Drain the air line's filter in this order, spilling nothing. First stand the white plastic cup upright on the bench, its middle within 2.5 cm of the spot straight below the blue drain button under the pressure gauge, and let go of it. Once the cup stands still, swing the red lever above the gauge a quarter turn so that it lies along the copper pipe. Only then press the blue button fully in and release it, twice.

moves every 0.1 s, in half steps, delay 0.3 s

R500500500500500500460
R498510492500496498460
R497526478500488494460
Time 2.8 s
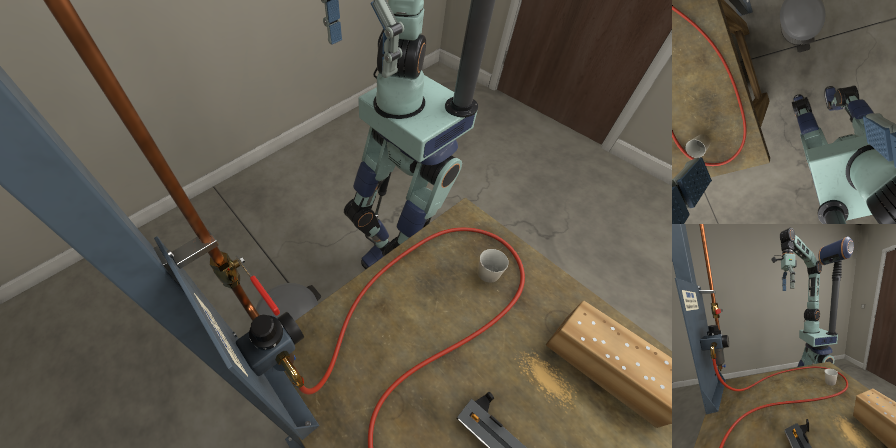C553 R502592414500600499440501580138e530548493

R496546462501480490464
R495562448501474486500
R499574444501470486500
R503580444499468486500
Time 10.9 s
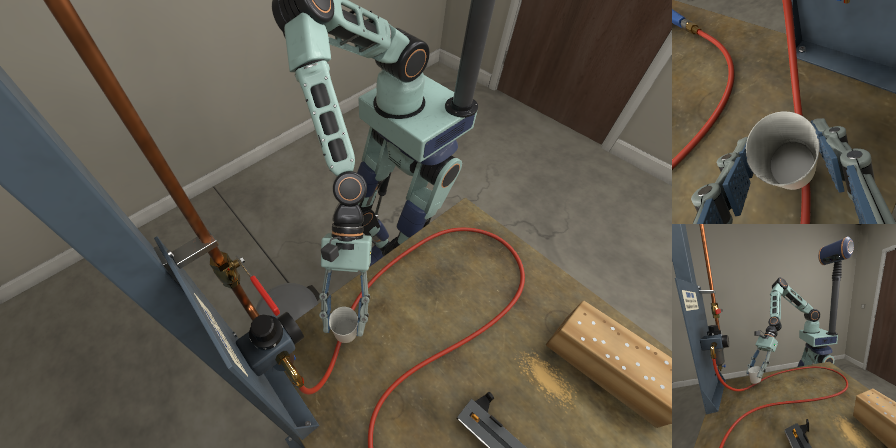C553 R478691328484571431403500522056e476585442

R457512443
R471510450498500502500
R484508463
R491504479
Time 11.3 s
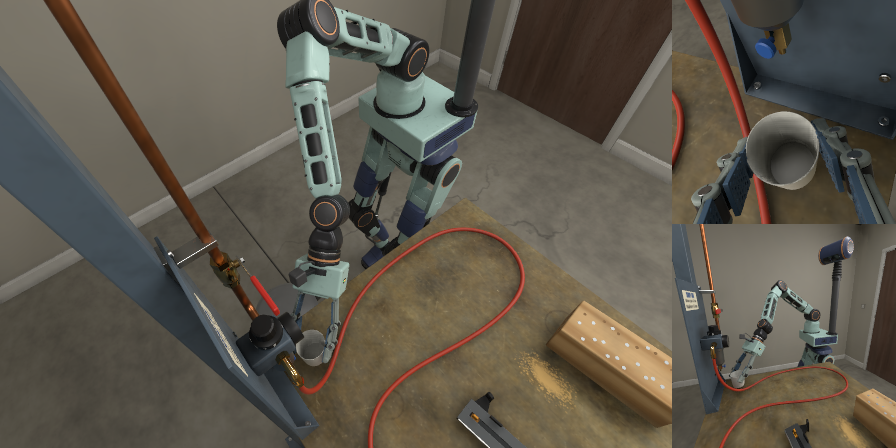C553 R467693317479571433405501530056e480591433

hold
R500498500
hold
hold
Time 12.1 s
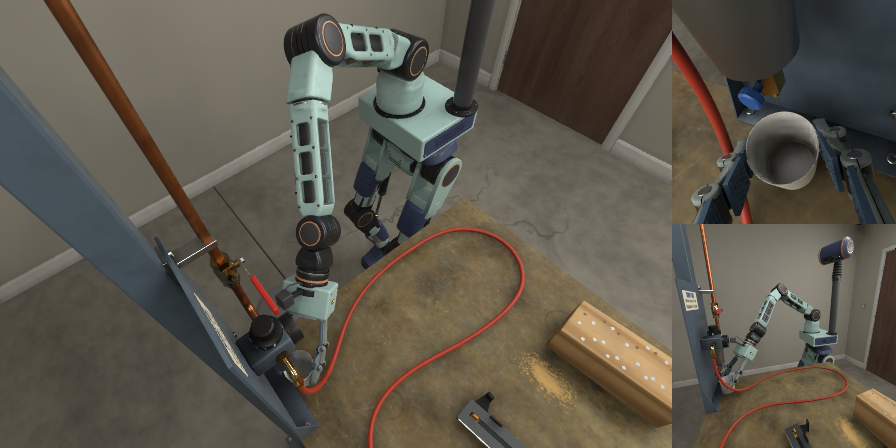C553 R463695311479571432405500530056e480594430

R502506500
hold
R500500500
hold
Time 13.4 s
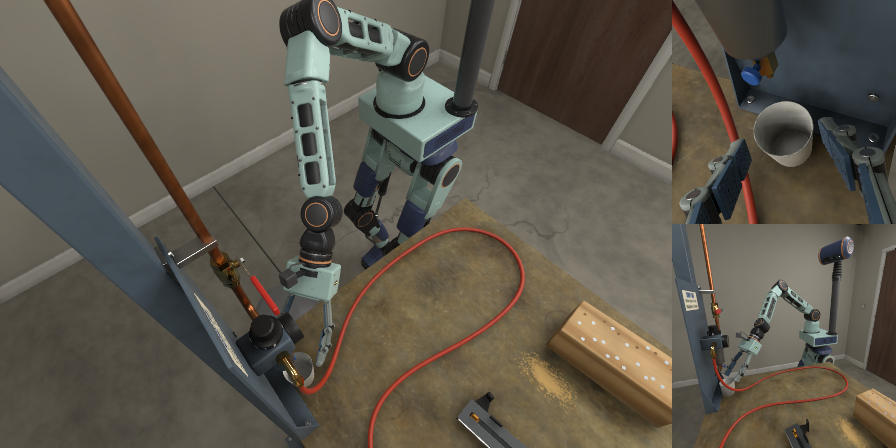C553 R466687322477570432405500532066e480583440

R527406514483526511464
R520406507485528511500e549464511
R514402499485528511500e546472505
R506402492483528511500
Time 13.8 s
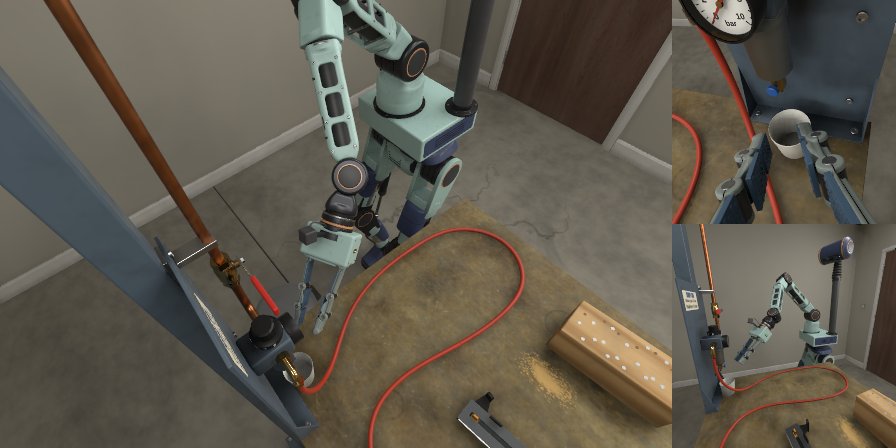C553 R473665329460560430412497548007e489571447

R499402484483528511500
R493402478483528513500
R489412475485526511500
R489422475485524509500
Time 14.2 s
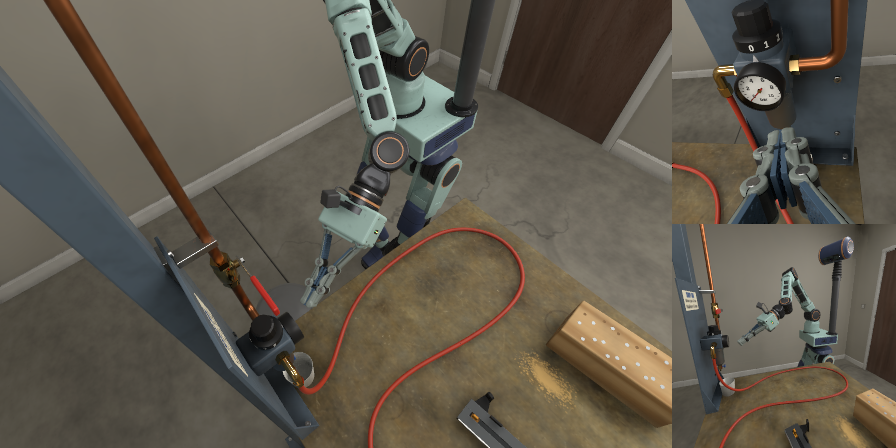C553 R475646328443549434423497564000e498566447

R489444479489518509500
R491464485494512508500
R494480492
hold
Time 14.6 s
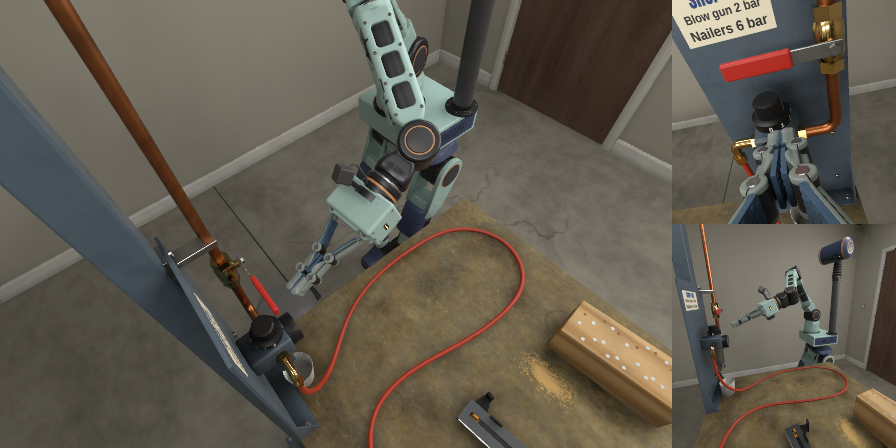C553 R473628323428537441437500577000e503567442

R500500500498500500500
R500502500
hold
R498500498
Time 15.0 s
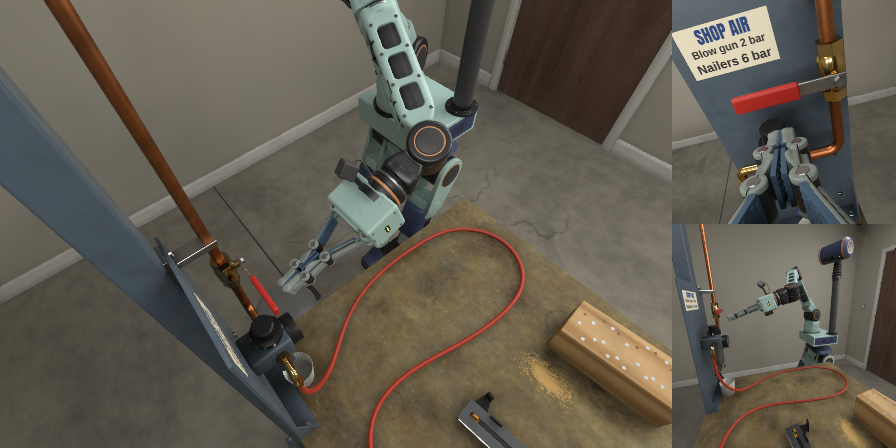C553 R472624322425535443440500580000e504568441

R485500489
R469500478
R459494474
R463482474e483514491
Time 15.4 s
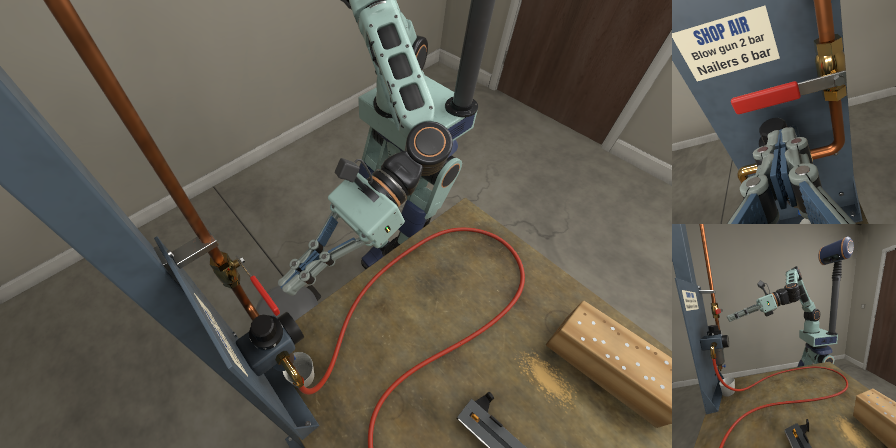C553 R471624321425534443440500580000e503569440

R479462483e488506499
R492446492
R492424498
R488422503
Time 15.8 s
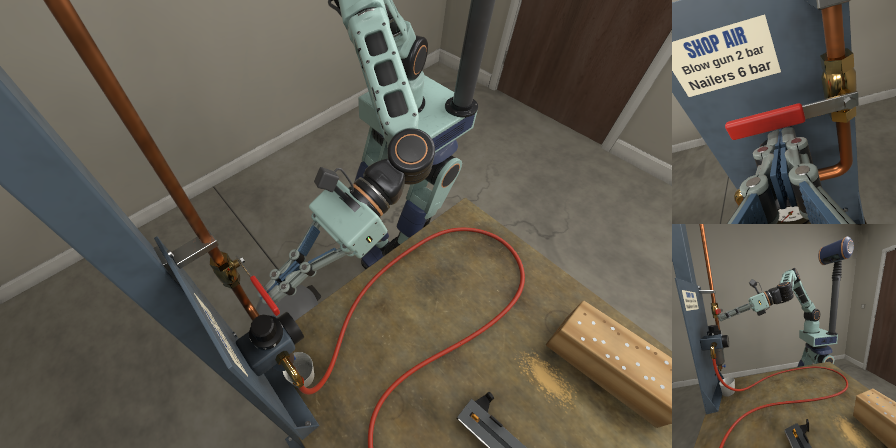C553 R464623316425536444440500580000e500572438

R483426515
R476436527498500504500
R470450536
R465466542
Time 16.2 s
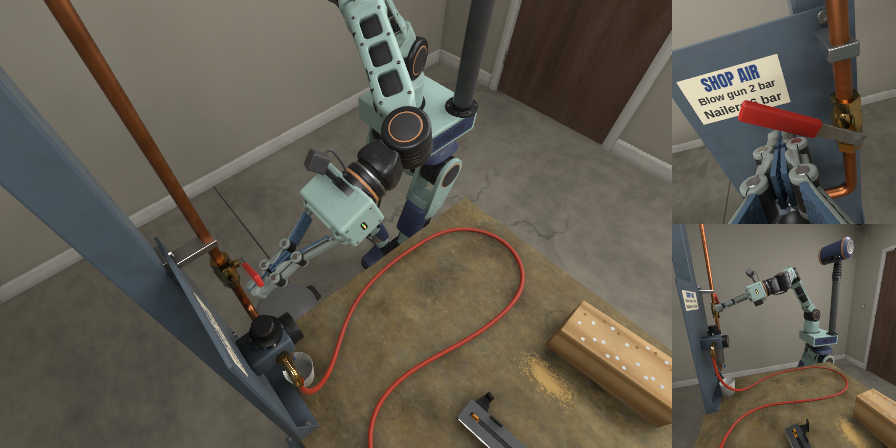C553 R463610316426536443439500580000e501568442

R465478542
R470484538
R476490529
hold
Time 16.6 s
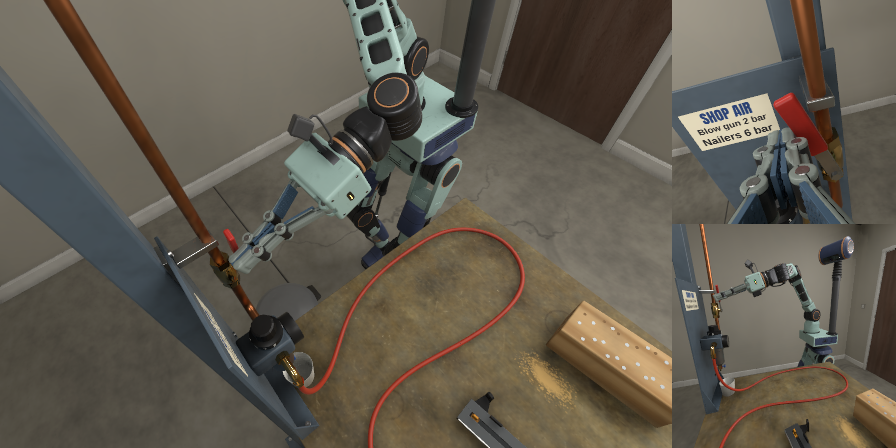C553 R458603323426535442438501579000e502563450

hold
R501492512
R520492507
R545500513
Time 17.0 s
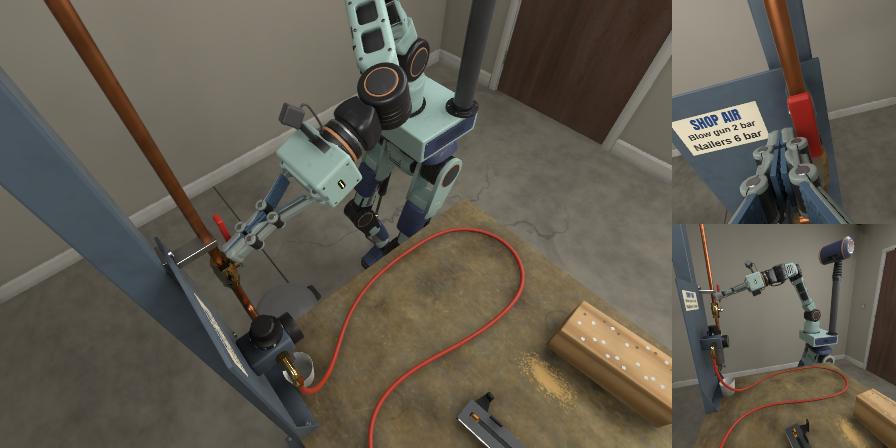C553 R457603324427535441438501578000e502562452

R567516512
R569540514
R555562517
R535584510
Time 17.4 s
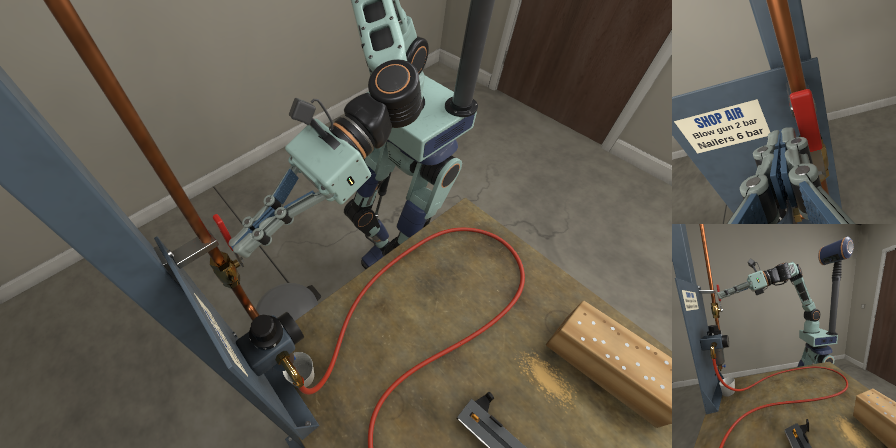C553 R466604326426534443439500579000e505561451

R522598497e486526463
R513604491
R509602488
R511604489
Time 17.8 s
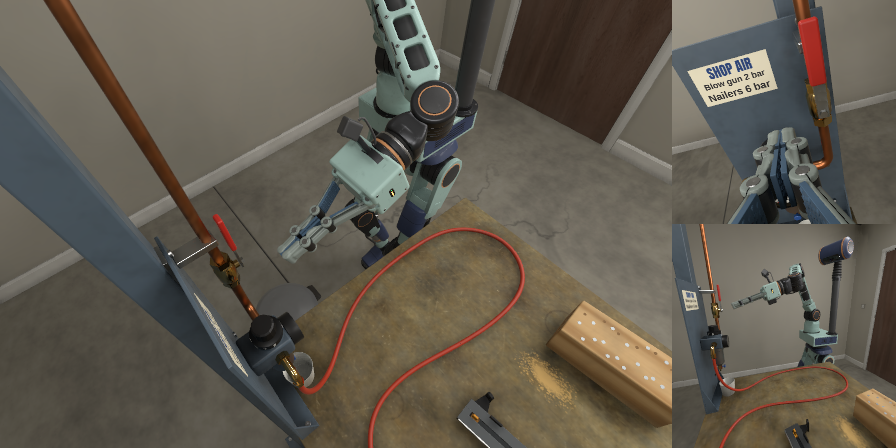C553 R475618328425534443439500580000e505564446

R509600488
R507602490
R507602490e487554449
R505602486e487560449
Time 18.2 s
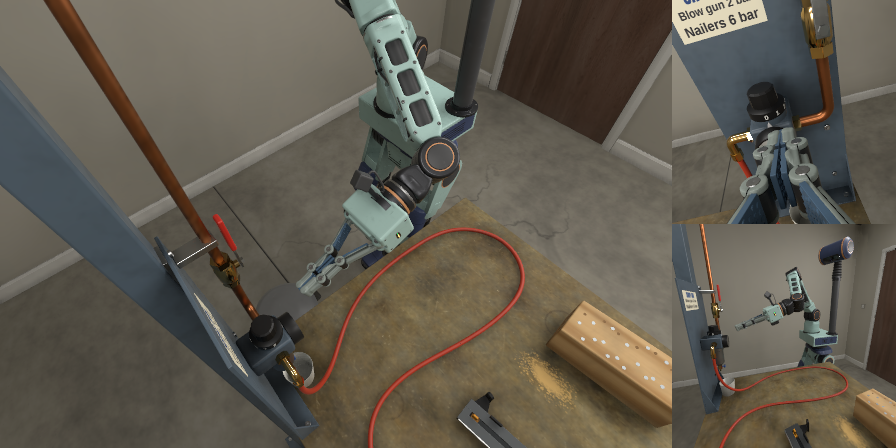C553 R477643325425534443440500580000e503573435

R497596482e489562453
R483582475
R470562470
R468538472
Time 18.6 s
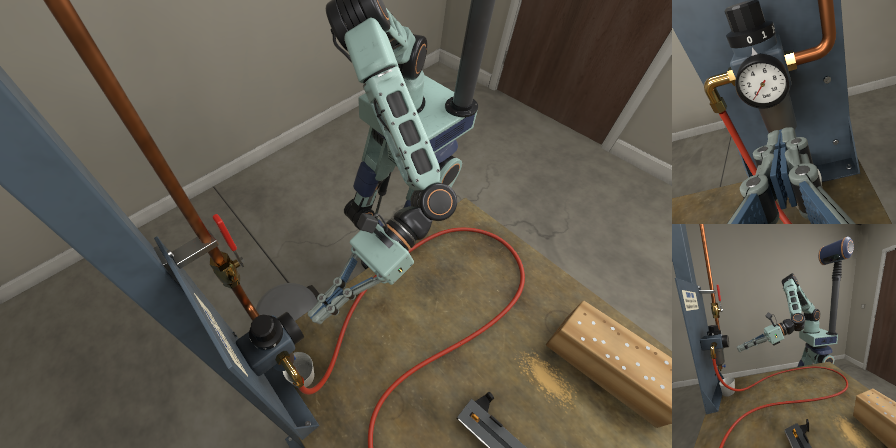C553 R478663323425534443440500580000e501586423

R475518478500498498500
R485506489
hold
hold
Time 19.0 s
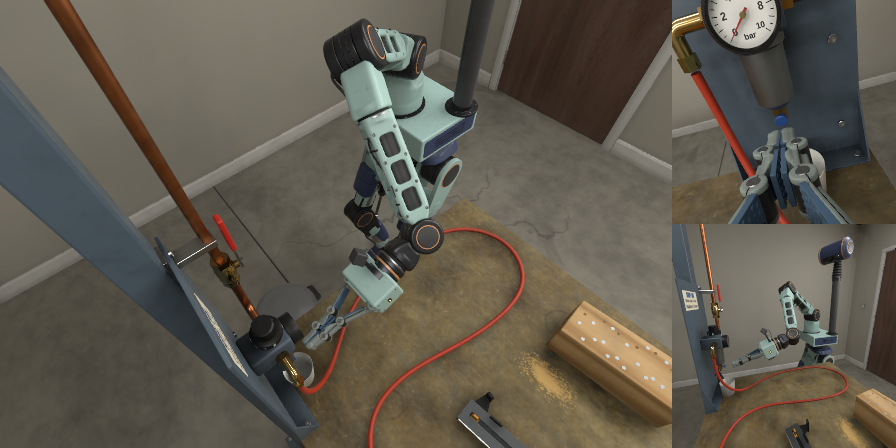C553 R472675316425534443440500580000e499595418

hold
R490498493
R481498487
R479500485
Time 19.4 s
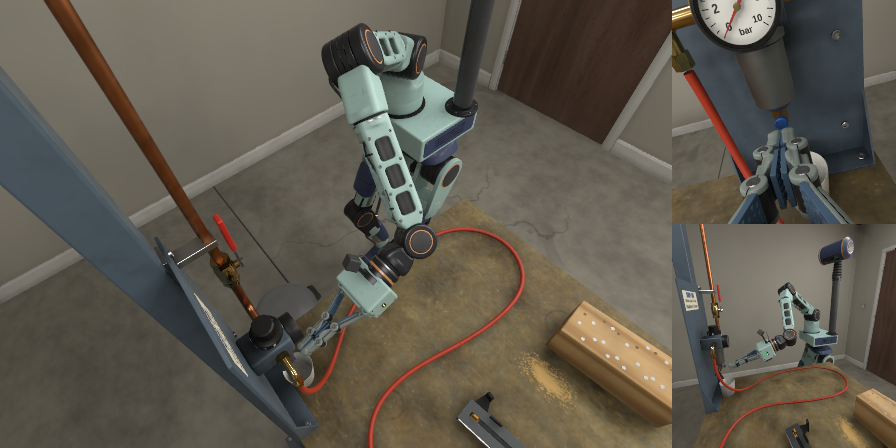C553 R471675316425534443439500579000e498595418

R483500487
R487500489
R487500487
R489500489
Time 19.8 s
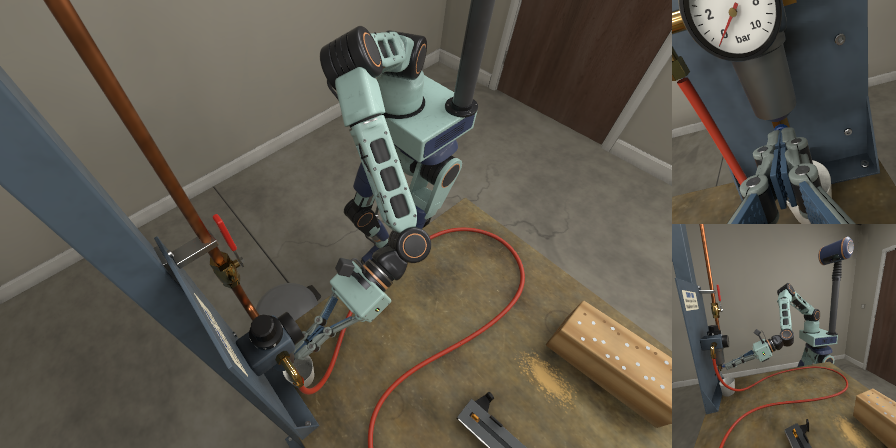C553 R467675313425534443439500580000e497596418

hold
hold
hold
hold
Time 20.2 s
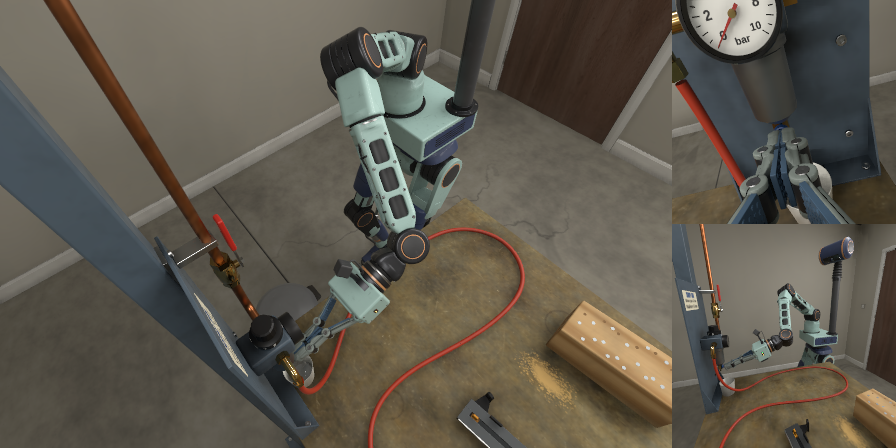C553 R467675313425534443440500580000e497597418

hold
R500500500
R512500509
R517500513
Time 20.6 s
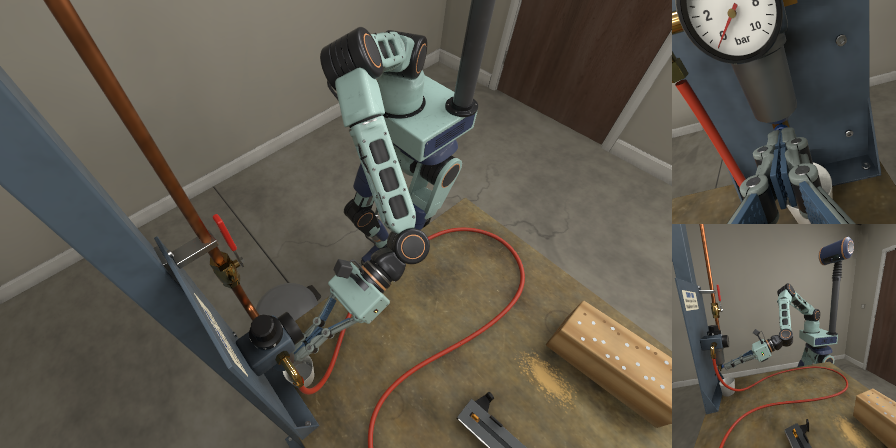C553 R467675313425534443440500580000e497597418

R515500511
R508500504
R496500496
R485502489
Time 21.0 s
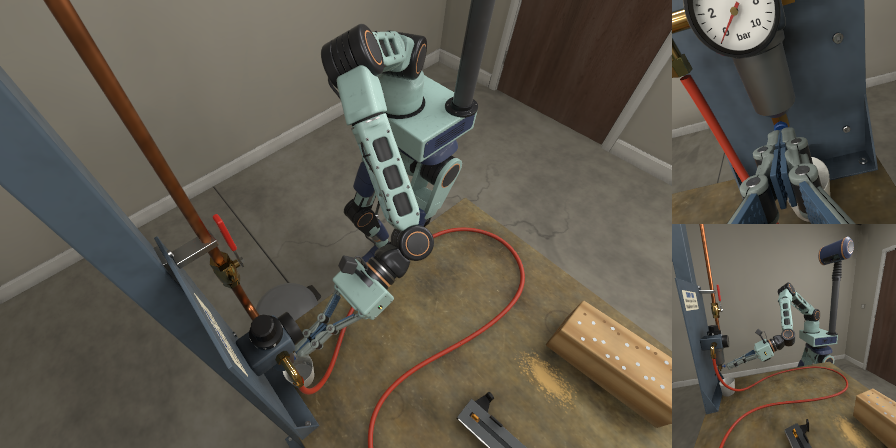C553 R470675315425534443439500579000e498595418

R481502485
R483500487
R485498489
hold
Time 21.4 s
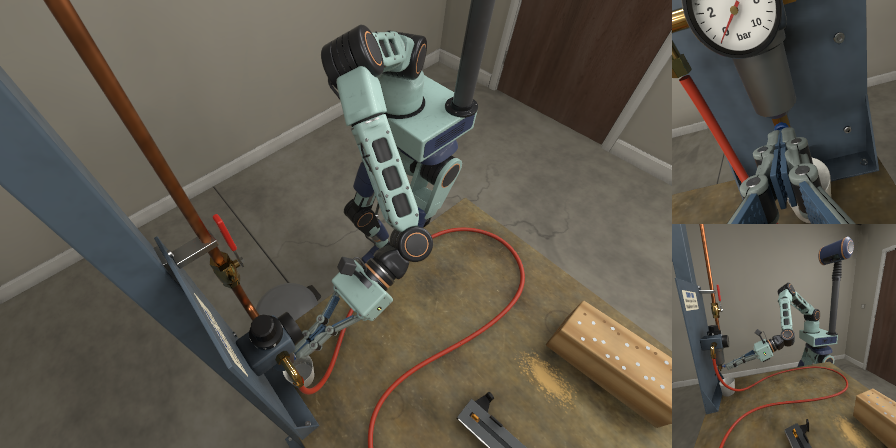C553 R467676313425534443439500580000e498596418

R488498491
hold
hold
hold
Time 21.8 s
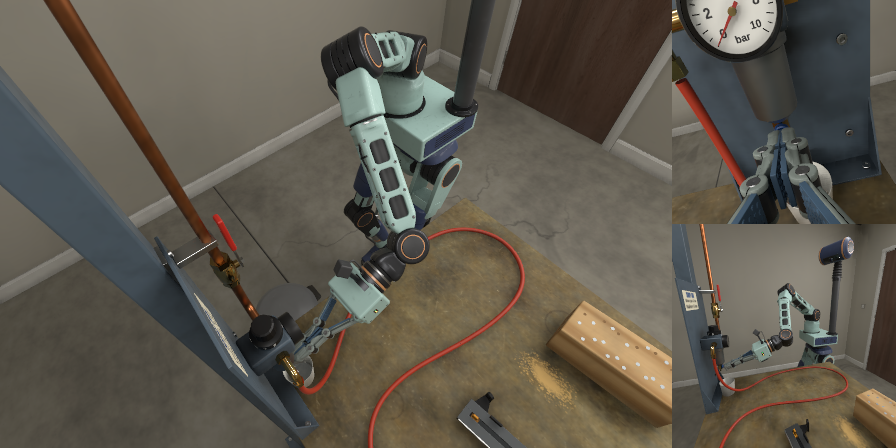C553 R467676313425535443439500580000e498597418

hold
hold
R490498493
R502498502
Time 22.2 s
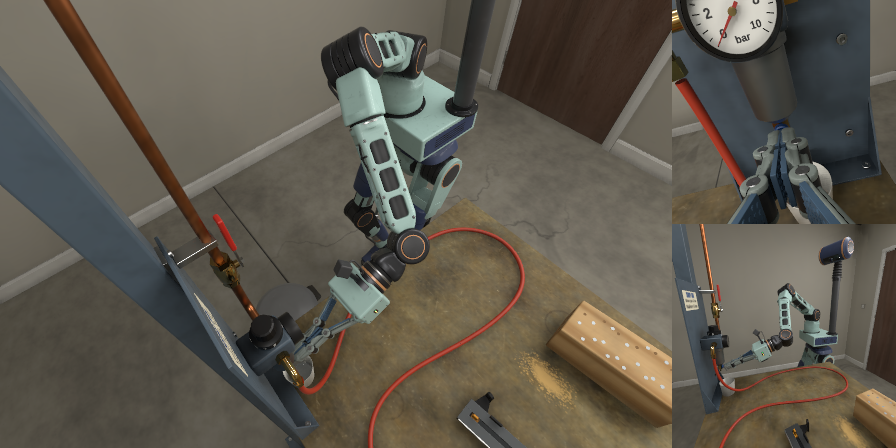C553 R467676313425535443439500580000e498597418

R517496513500500500540e500492504
R537492526500500500540
R550488537500500500540
R561478546500500500540
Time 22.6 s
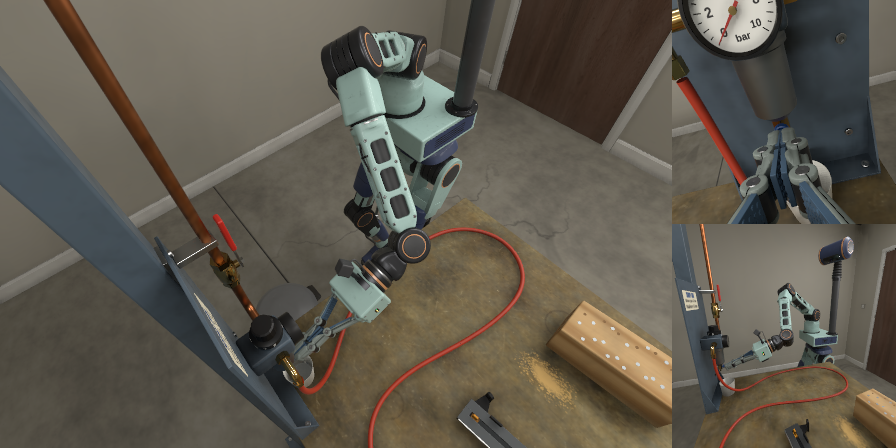C553 R469675314425534443439500580004e498596418

R563468548500500500539
R560466544
R552470537
R536478528e514482509
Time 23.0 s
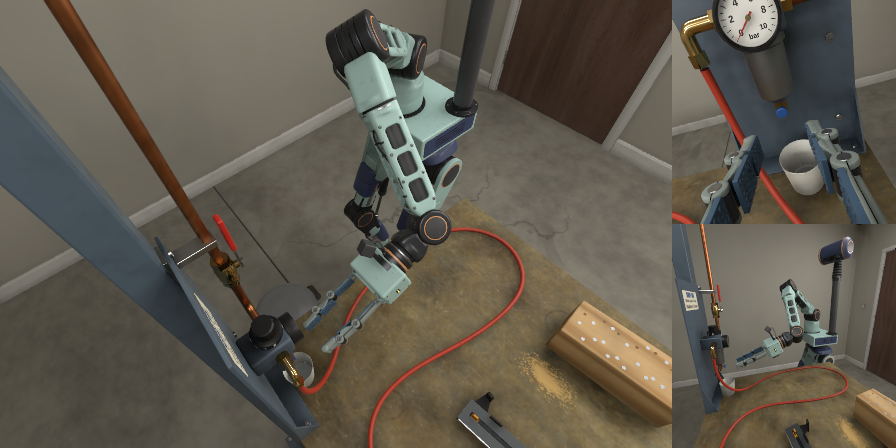C553 R481671323426534442439501579060e502588421

R527486520e508490504
R512492509e504496502
R506498502
R500500500
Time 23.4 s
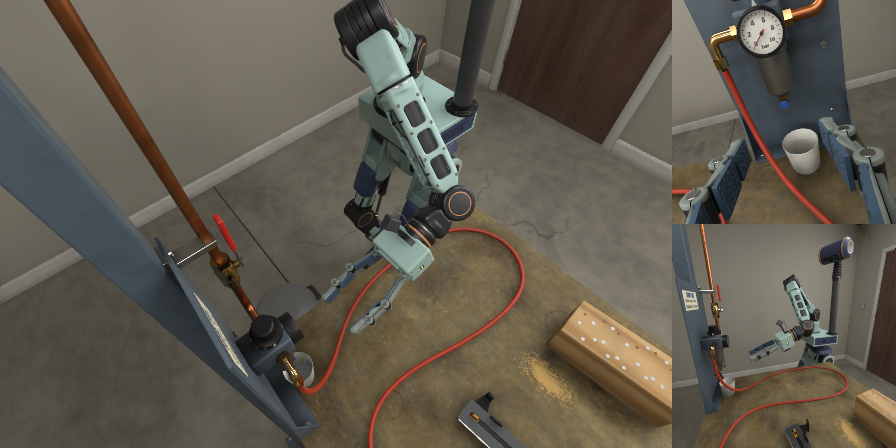C553 R490665330426534443439501579070e505583424

hold
hold
hold
hold
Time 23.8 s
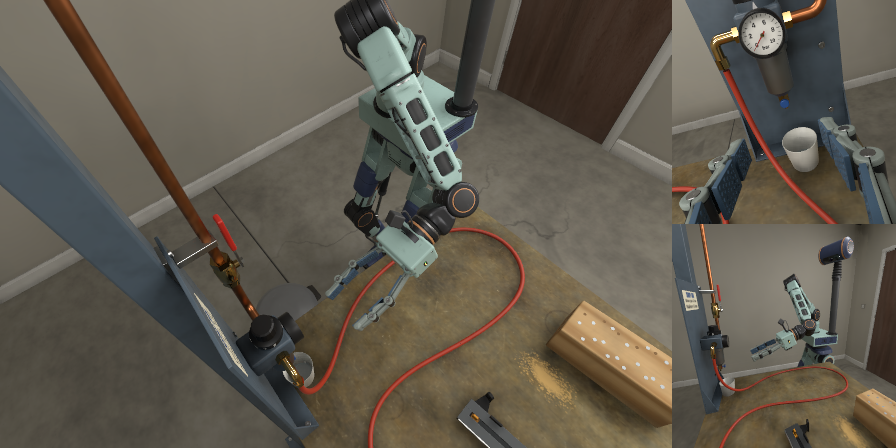C553 R490665330426534443439501579070e505583424

hold
hold
hold
hold
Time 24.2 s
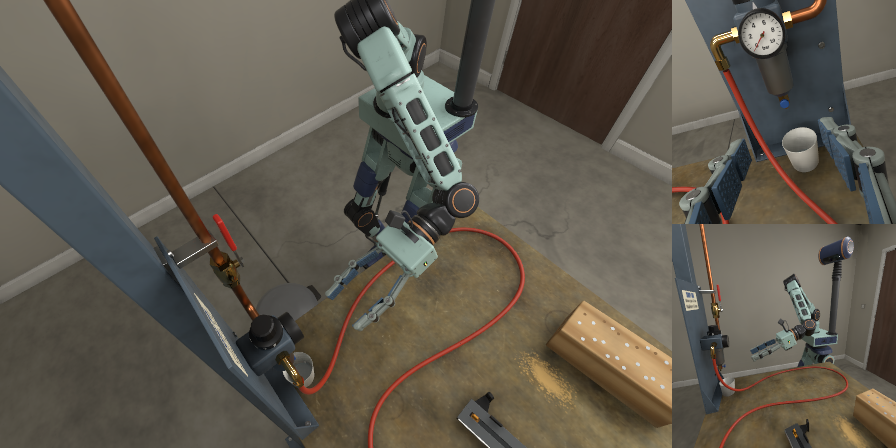C553 R490665330426534443439501579070e505583424

hold
hold
hold
hold
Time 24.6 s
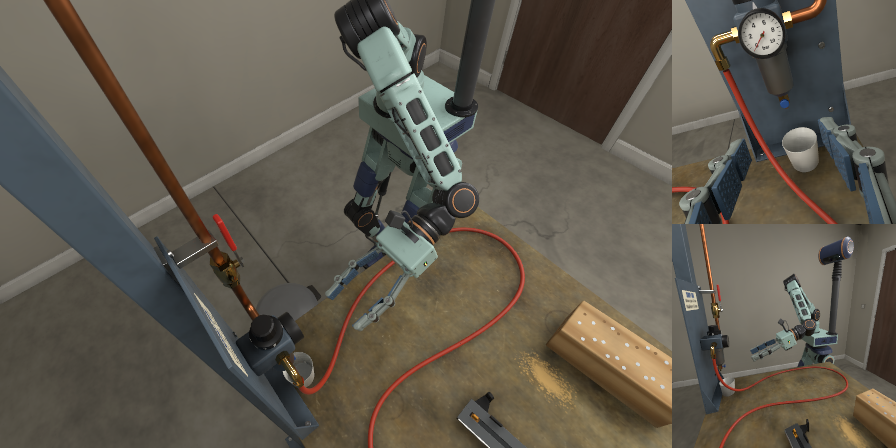C553 R490665330426534443439501579070e505583424

hold
hold
hold
hold
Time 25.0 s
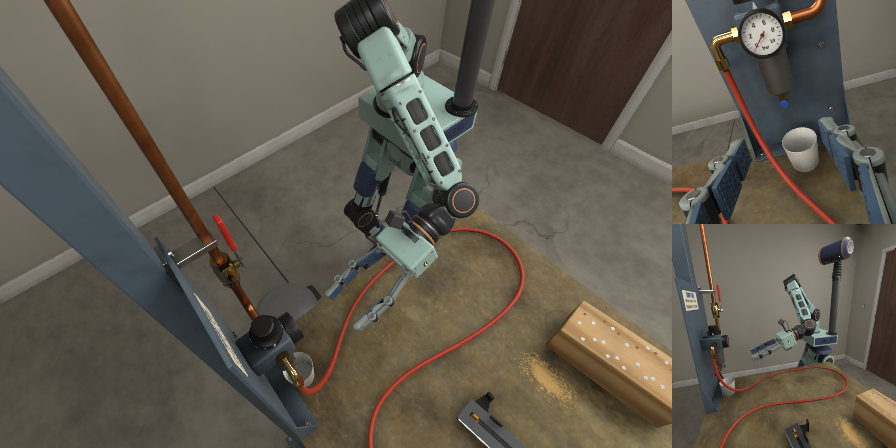C553 R490665330426534443439501579070e505583424

done
